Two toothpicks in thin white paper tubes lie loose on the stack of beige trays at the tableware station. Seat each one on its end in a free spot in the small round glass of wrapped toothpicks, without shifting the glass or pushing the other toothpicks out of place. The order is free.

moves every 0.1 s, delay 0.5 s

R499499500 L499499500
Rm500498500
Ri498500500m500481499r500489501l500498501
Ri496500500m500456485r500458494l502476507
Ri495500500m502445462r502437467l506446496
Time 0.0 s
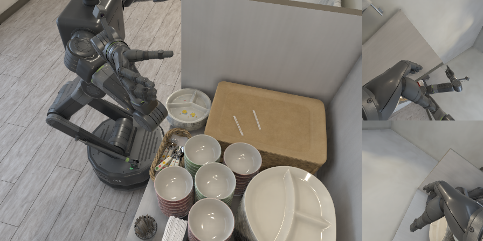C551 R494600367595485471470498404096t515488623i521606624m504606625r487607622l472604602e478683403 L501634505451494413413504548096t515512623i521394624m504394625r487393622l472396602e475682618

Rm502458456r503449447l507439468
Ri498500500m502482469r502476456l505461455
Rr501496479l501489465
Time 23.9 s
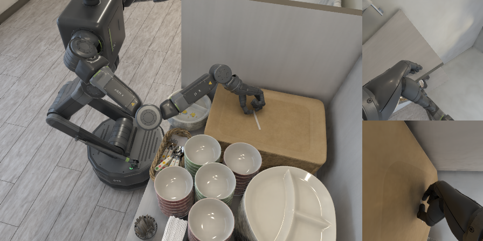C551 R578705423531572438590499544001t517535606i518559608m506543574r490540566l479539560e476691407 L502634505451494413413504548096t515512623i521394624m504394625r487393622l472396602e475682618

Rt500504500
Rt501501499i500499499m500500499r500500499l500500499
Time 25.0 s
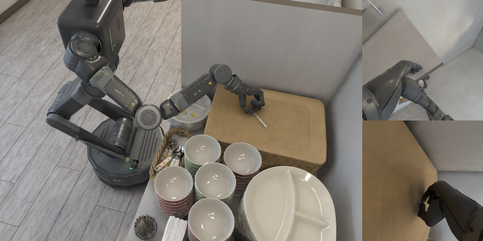C551 R578705423531572438590499544000t517537606i519554607m507543571r490540563l478539557e476691407 L502634505451494413413504548096t515512623i521394624m504394625r487393622l472396602e475682618

R499497499
R499492499i500499500m500500499
R499486499
R499480500
R499476500
R499476500
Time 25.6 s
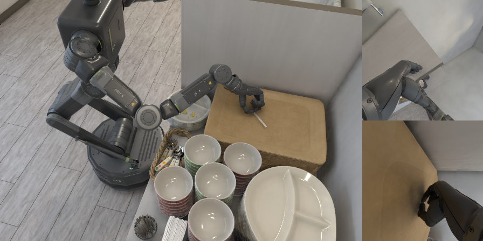C551 R578705423531572438590500544000t517537606i519554607m507543571r490540563l478539557e476691407 L502634505451494413413504548096t515512623i521394624m504394625r487393622l472396602e475682618

R499484500m500500501
Rt500501500
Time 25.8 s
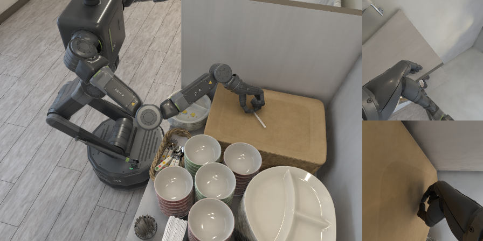C551 R578703422531572438590500544000t518537606i519554608m507543571r490540563l478539557e477690406 L502634505451494413413504548096t515512623i521394624m504394625r487393622l472396602e475682618

hold
hold
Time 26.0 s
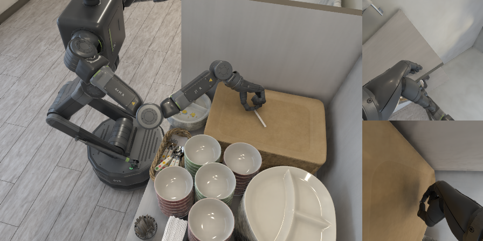C551 R578698423531572438590500544000t518537606i519554608m507543570r490540563l478539557e478688406 L502634505451494413413504548096t515512623i521394624m504394625r487393622l472396602e475682618

R495494495
R490488490501501499500i500499500
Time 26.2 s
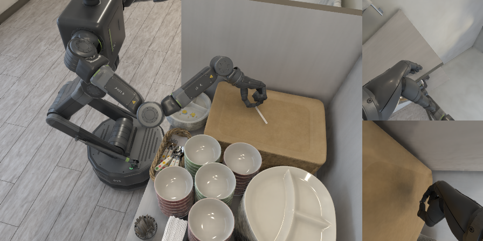C551 R578694423531572438590499544000t518537606i519554608m507543570r490540563l478539557e479687406 L502634505451494413413504548096t515512623i521394624m504394625r487393622l472396602e475682618

R484482482502504497500
R479478476504508494500
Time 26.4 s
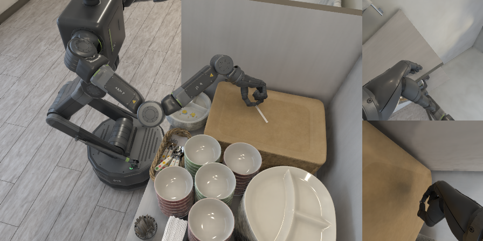C551 R578694423531572438590500544000t518538606i519554608m507543571r490540563l478539557e479687407 L502634505451494413413504548096t515512623i521394624m504394625r487393622l472396602e475682618

R472475468507512491500i500498499
R466474462510516488500
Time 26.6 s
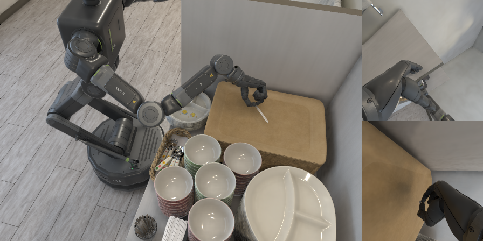C551 R578694422531572438590500544000t518538606i519554608m507543571r490540563l478539557e479687406 L502634505451494413413504548096t515512623i521394624m504394625r487393622l472396602e475682618

R463475458511519487500
R463477459511520486500
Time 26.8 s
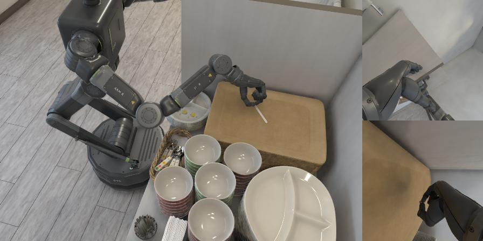C551 R575690419531572438591498542000t518538606i519554608m507543571r490540563l478539557e477686403 L502634505451494413413504548096t515512623i521394624m504394625r487393622l472396602e475682618

R463479459511520486500
R463482461511520486500
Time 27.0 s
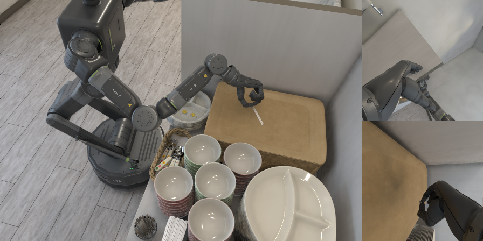C551 R570686413531573439593490535000t518538606i519554608m507543571r490540563l478539557e473687399 L502634505451494413413504548096t515512623i521394624m504394625r487393622l472396602e475682618

R463483460512521485500
R463485462512521485500e474505485
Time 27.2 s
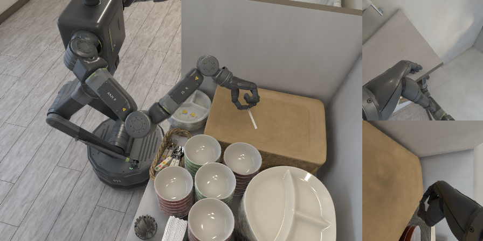C551 R563681405530575441595479522000t518537607i519553608m507543571r490540563l478539557e468689394 L501634505451494413413504548096t515512623i521394624m504394625r487393622l472396602e475682618

R463486462512522485500e474504487
R463488463512522485500
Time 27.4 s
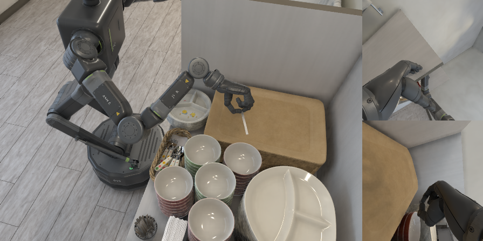C551 R555677397530577443595468507000t518537607i519553608m507543571r490540563l478539557e462690390 L501634505451494413413504548096t515512623i521394624m504394625r487393622l472396602e475682618

R464489463512522485500
R464491463512522485500
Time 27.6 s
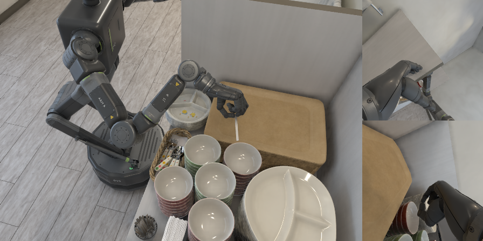C551 R548673389530578445591459490000t518537607i519553608m507543571r490540563l478539557e457692386 L502634505451494413413504548096t515512623i521394624m504394625r487393622l472396602e475682618

R464492464512522485500
R463494464512522485500
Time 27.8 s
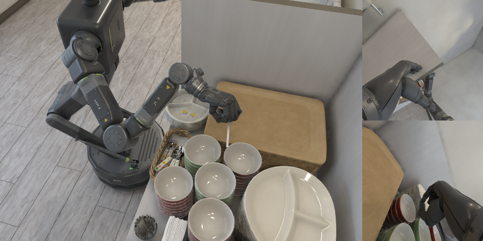C551 R541671381530580448583451473000t518537607i519553608m507543571r490540563l478539557e451692383 L502634505451494413413504548096t515512623i521394624m504394625r487393622l472396602e475682618

R463496464512522485500
R463497464512521485500
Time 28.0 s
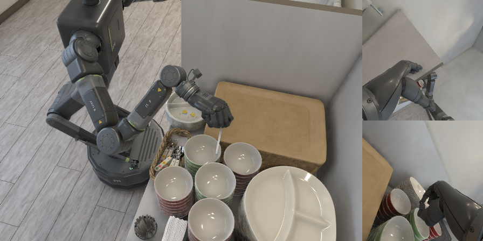C551 R533669373531581450572446457000t518537607i519553608m507543571r490540563l478539557e447694382 L501634505451494413413504548096t515512623i521394624m504394625r487393622l472396602e475681618

R463499464512521485500
R463501464512522484500
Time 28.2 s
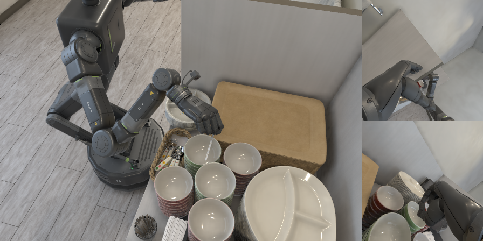C551 R526667366533582452558443442000t518537607i519553608m507543571r490540563l478539557e443695381 L501634505451494413413504548096t515512623i521394624m504394625r487393622l472396602e475682618

R463505464512522485500e492511505
R463508464512522485500e493511505
